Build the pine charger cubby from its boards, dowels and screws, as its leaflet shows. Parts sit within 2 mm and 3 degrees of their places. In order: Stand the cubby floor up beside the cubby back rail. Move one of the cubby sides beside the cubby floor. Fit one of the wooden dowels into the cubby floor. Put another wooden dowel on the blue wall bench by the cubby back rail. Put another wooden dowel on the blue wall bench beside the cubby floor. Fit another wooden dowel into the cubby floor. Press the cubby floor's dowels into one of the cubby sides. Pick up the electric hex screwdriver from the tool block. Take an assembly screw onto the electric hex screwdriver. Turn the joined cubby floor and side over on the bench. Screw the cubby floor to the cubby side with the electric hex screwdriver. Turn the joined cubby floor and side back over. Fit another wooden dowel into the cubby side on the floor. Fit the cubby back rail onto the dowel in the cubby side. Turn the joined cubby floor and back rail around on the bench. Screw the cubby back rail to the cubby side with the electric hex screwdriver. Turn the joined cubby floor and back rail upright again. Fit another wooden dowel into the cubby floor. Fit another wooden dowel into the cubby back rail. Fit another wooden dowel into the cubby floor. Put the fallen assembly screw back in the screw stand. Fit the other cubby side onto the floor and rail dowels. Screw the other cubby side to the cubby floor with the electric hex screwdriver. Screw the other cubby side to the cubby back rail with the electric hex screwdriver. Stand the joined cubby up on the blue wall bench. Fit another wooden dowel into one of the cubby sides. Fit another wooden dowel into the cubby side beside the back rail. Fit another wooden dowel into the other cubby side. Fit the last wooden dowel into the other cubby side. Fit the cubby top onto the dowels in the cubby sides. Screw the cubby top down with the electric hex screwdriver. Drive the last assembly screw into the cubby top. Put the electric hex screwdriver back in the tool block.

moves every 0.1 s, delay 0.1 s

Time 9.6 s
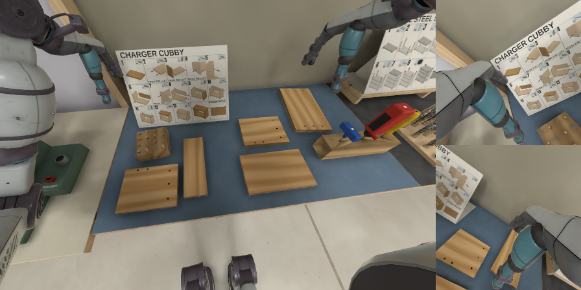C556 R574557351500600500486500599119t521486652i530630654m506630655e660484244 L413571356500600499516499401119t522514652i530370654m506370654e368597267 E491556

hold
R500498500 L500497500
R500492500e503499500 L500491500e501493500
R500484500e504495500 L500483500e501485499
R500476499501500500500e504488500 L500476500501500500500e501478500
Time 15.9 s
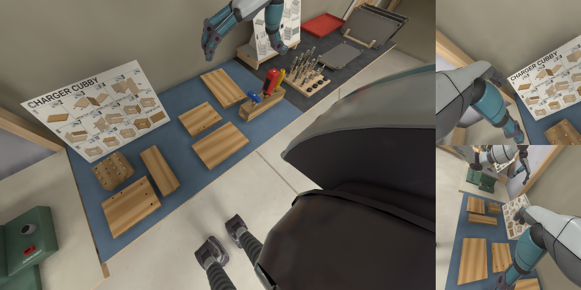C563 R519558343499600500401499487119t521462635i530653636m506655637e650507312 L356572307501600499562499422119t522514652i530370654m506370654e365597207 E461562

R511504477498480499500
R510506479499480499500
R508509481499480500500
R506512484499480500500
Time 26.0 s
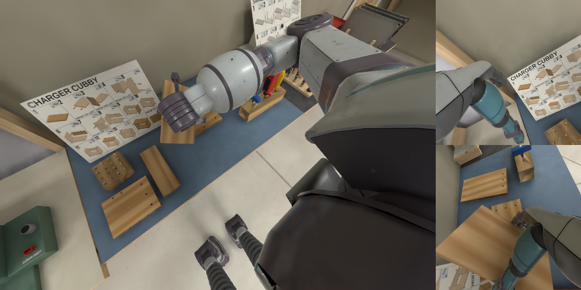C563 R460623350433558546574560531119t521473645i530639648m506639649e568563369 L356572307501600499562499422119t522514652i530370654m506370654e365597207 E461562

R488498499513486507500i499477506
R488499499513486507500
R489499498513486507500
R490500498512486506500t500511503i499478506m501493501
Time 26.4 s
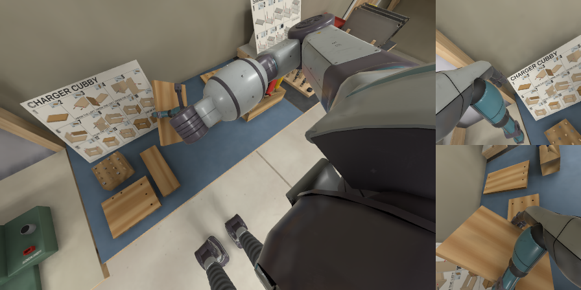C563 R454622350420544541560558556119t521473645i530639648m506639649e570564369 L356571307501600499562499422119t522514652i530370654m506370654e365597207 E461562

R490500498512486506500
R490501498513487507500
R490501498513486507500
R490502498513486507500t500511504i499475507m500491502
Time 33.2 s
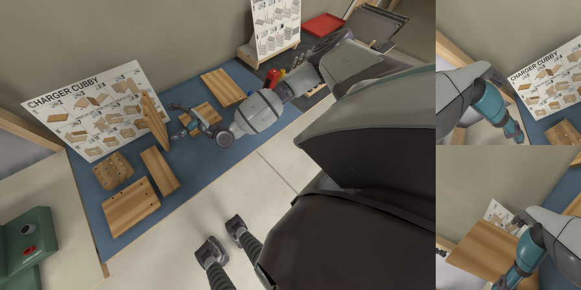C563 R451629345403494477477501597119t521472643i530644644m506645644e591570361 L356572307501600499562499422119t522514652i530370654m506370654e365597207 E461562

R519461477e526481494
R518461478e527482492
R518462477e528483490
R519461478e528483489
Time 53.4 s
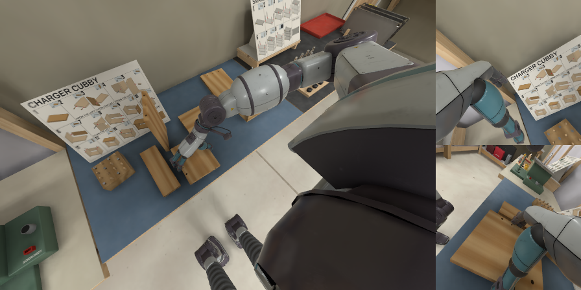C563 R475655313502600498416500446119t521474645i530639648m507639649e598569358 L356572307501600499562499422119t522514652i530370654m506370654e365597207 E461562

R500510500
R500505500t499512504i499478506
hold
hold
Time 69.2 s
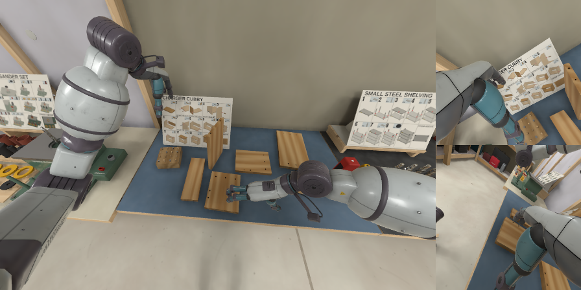C546 R535646308489599506403488519119t522463637i529652638m506653639e660569248 L446577381500600499491499400085t522514652i522371653m509445593e384602302 E505546

R498474523511504517500t500510506i500489508m500489508
R498475523511504517500i500489508m500488508
R499474523512503516500t500504502i500489507m500488507
R499475522512503516500t500503502i500488507m500489507
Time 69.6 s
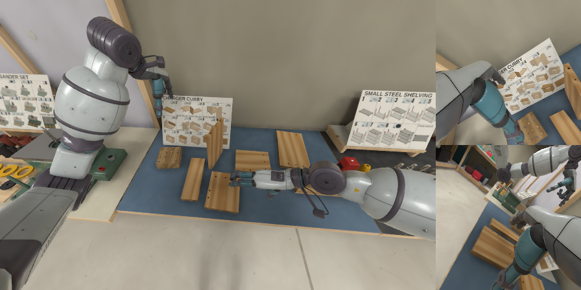C546 R534635318467592522409463520119t522474645i529639649m506639649e663567240 L446577381500600499491499400085t522514652i522371653m509445593e383602302 E505546

R499476522511504516500t500503502i500488505m500489504e500513486
R499478522510504516500t500506504i500488503m500489502e498519487
R498478522511503515500t500508505i500489501m500489501e495527487
R498479522511503515500t500510505i501493499m500489500e492534487
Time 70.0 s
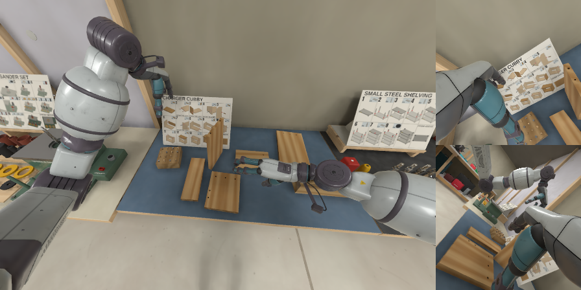C546 R532624327450579536420442516119t522479648i529620656m506625654e663571235 L446577381500600499491499400085t522514652i522371653m509445593e383602302 E505546

R497478522511504516500t500511504m500489500e489539487
R497477523511504516500t500511503i500496499m500489500e485545488
R496476523513504516500t500510501i500494500m500489500e480553488
R494478524514505515500t500510500i500491500m500489500e473560489
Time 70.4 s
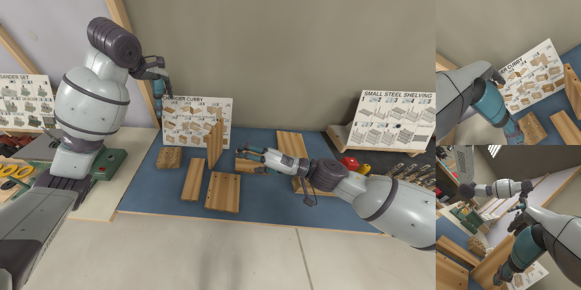C546 R530614337437560549435425509100t522492653i530614655m506612655e659586231 L446578381500600499491499400085t522514652i522371653m509445593e383602302 E505546

R490481523515507511500t500510500i500489500m500489500
R485484522516510507500t500510500i500489500m500489500
R480491518516511501500t500510500i500489500m500488500
R477498513514512495500t500511500i500490500m500495500
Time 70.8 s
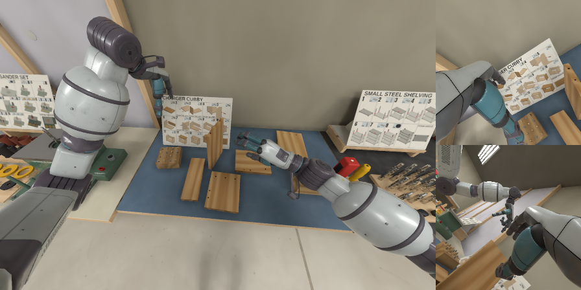C546 R525606347436540566445416498075t522505654i530601655m506598655e648607228 L446577381500600499491499400085t522514652i522371653m509445593e383602302 E505546

R477501508512513491500t500511500i500495500m500495500
R477505504510513489500t500511500i500495500m500498500
R478509502509512487500t500511500
R478511501508512486500t500502500i500496500m500498500
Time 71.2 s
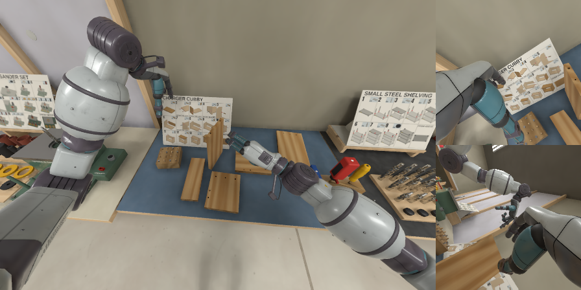C546 R517608351454535581434425495054t522518653i530593655m506592655e640617230 L446577381500600499491499400085t522514652i522371653m509445593e383602302 E505546

R478512500507512485500t500510499i500491499m500496499
R478513499506511485500t500501500i500500499m500501500
R478513498506511485500t500502500i500501500m500501500
R478514498505511485500t499500500i500505500
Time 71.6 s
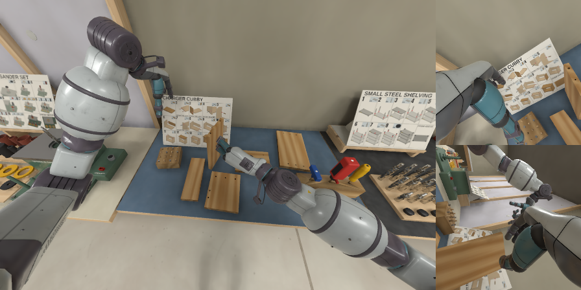C546 R509613352475534591419441500044t522524653i530588654m506590654e638617239 L446577381500600499491499400085t522514652i522371653m509445593e383602302 E505546

R478513499505511485500t500501500
R479513500505511485500i500501500
R479515499505512485500
R479515499506512484500
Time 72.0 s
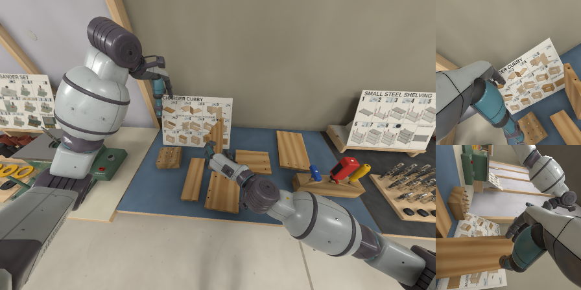C546 R501618352497529596409459510046t521525653i530591654m506591654e631620249 L446577381500600499491499400085t522514652i522371653m509445593e383602302 E505546

R479514500506511484500
R479514500505511485500
R479515500505512486500
R479516500505512485500
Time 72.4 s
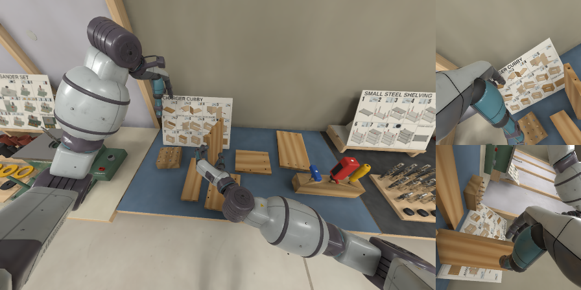C546 R494624352518519596405478522046t521525653i530591654m506591654e617629256 L446577381500600499491499400085t522514652i522371653m509445593e383602302 E505546

R479515500506512485500
R479515501506511485500
R484513506505510488500
R493510515503507491500
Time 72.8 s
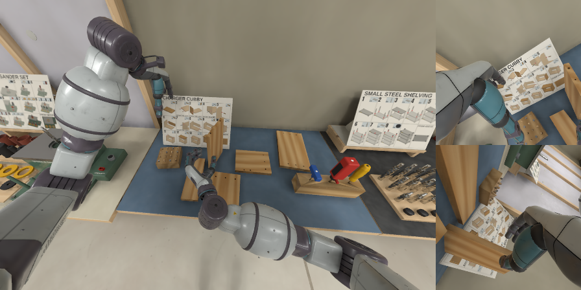C546 R486629353536505593407496536046t521525653i530591654m506591654e600638260 L446577381500600499491499400085t522514652i522371653m509445593e384602302 E505546

R499506515501504495500
R501502509500502498500
hold
R500500500500500500500
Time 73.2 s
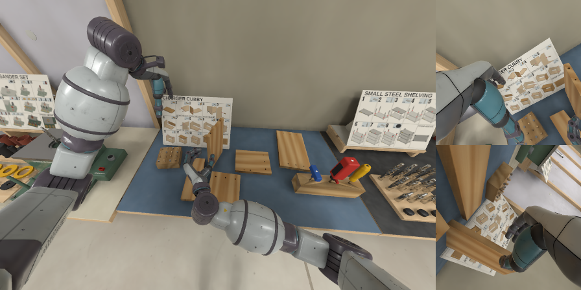C546 R486631357541501591409501541046t521525653i530591654m506591654e593640262 L446577381500600499491499400085t522514652i522371653m509445593e383602302 E505546

hold
R501501501
R503503507500501499500e501498505
R506505513500503499500e499497507
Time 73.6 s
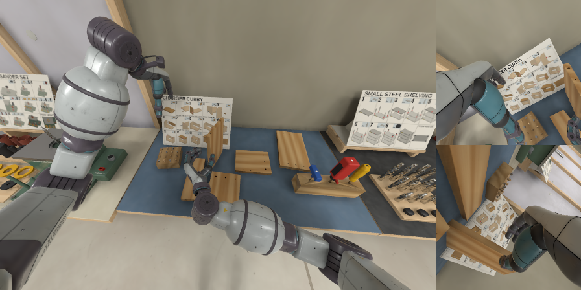C546 R486631357541500591409501541046t521525653i530591654m506591654e593640262 L446577381500600499491499400085t522514652i522371653m509445593e383602302 E505546

R508504519
R509502521
R510501523
R511500522500500500500
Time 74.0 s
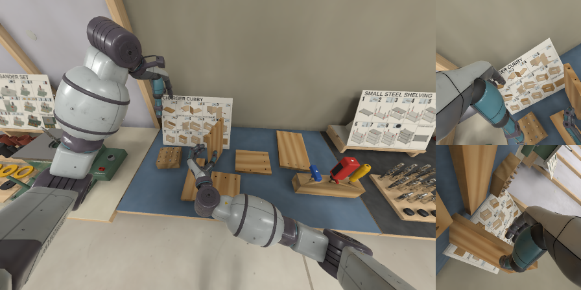C546 R489633365544500590410502544046t521525653i530591654m506591654e593638265 L446577381500600499491499400085t522514652i522371653m509445593e384602302 E505546

R511500523
R511500523e507491510
R511500523e507490511
R510500521
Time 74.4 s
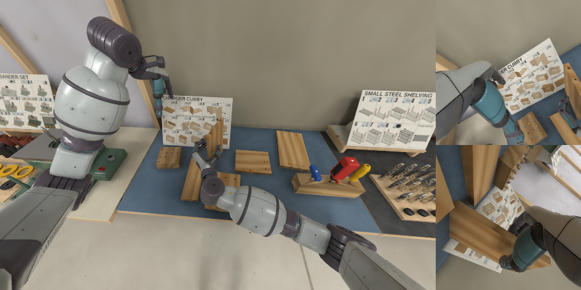C546 R494633375544500590410502544046t521525653i530591654m506591654e595636268 L446577381500600499491499400085t522514652i522371653m509445593e383602302 E505546

R507500514
hold
hold
hold
